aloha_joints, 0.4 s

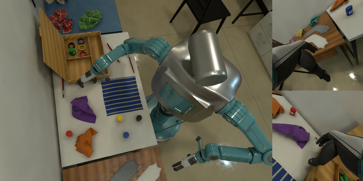R joints -10 38 25 127 27 -84 30, 383 -466 123, 0 -1 -100, 89 -46 0, 64, tips 15 8 124, 21 86 126, 4 86 125. L joints -15 70 -12 144 24 -58 47, 328 271 93, -1 -1 -100, -97 25 1, 96, tips 15 12 123, 21 -106 124, 4 -106 125. Torso joints 302. Base. Camera 631 -21 1275, -35 -16 -92, -67 73 12
[-0.266, 1.219, -0.215, 2.508, 0.426, -1.012, 0.825, 1.00, 0.015, 0.012, 0.123, 0.021, -0.106, 0.124, 0.004, -0.106, 0.125, -0.170, 0.670, 0.442, 2.210, 0.476, -1.470, 0.520, 0.66, 0.015, 0.008, 0.124, 0.021, 0.086, 0.126, 0.004, 0.086, 0.125, 0.302, 0.000, 0.000, 0.000]

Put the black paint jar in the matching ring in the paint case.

[-0.266, 1.219, -0.215, 2.507, 0.426, -1.012, 0.825, 1.00, 0.015, 0.012, 0.123, 0.021, -0.106, 0.124, 0.004, -0.106, 0.125, -0.103, 0.659, 0.214, 2.313, 0.461, -1.471, 0.492, 0.66, 0.015, 0.008, 0.124, 0.021, 0.085, 0.126, 0.004, 0.086, 0.125, 0.302, 0.000, 0.000, 0.000]
